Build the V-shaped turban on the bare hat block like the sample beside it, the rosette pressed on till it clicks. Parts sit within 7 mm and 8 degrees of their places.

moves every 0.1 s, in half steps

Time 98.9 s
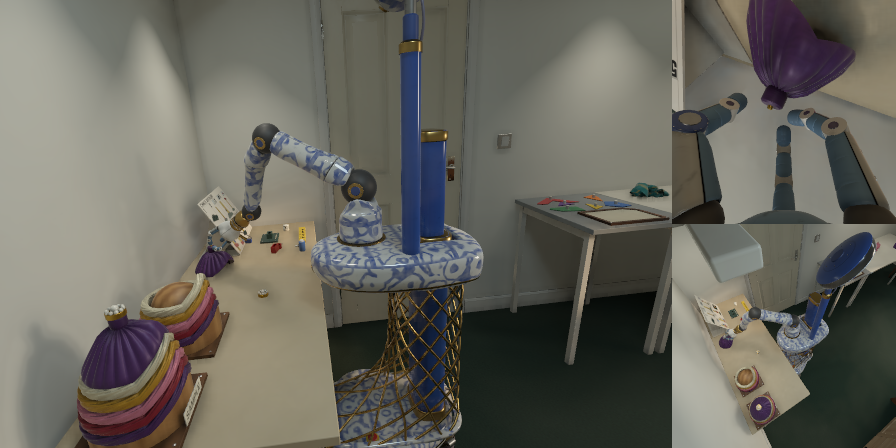C518 R366622592424559527466500406038t500446647i512507646m488506647e443514540

R464532512
R468526512
R478518510
R485510506
hold
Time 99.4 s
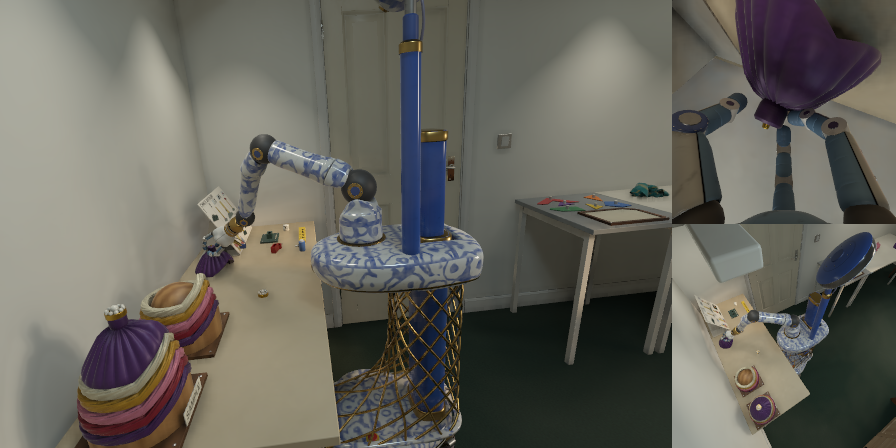C518 R359627594424559527466500406038t500446647i512507646m488506647e440523543

hold
R500500500
hold
Rt500509500i498498500m503499500
hold
Rt500509500i497499500
Rt500507500i498499500m502499500
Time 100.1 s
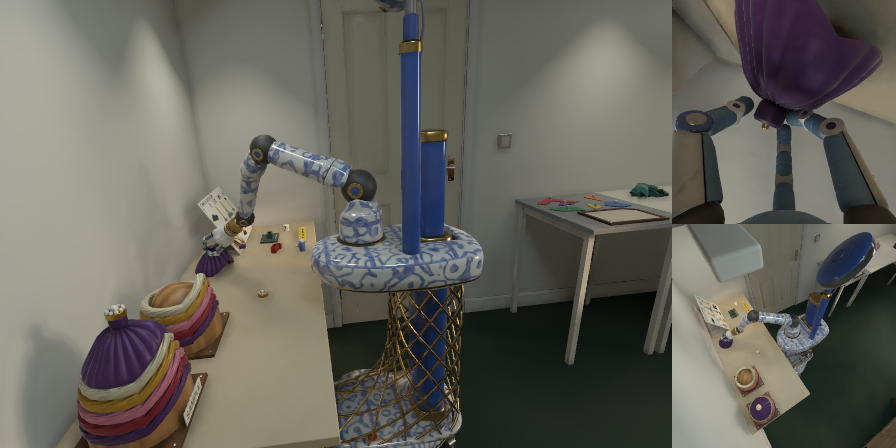C518 R359627594424559528466500406029t500454647i510505646m490506647e440523543

Rt500507500
Rt500506500
Rt500506500
Rt500507500
Ri499497500
Ri498496499m500499499
Ri499494499m500498499
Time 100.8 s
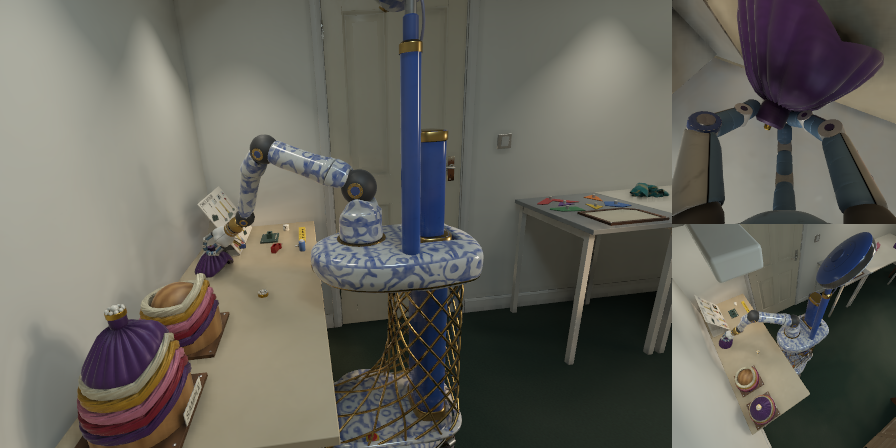C518 R359627594424559528466500406024t500461648i509506647m491506647e440523543

Rm500497499
Ri498493498m500496499
R500498500
R502484499
R501468497
R503446486
R505432472500498500500
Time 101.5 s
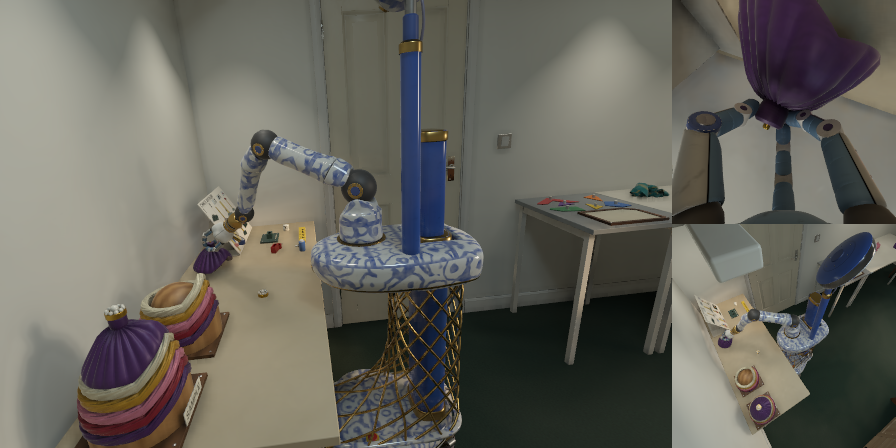C518 R359621593424559528466500406023t500460648i508505647m491504647e442518541

R508432453
R509444441500498500500
R508460444500498500500
R508476457
R505486472500498500500
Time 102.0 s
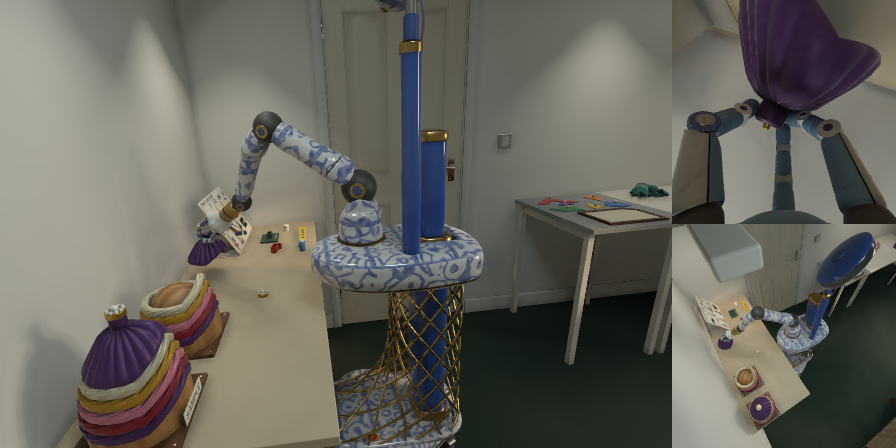C518 R361608580424559526467500405023t500460648i508505647m491504647e447505531

R501492482
R500496491
hold
hold
hold
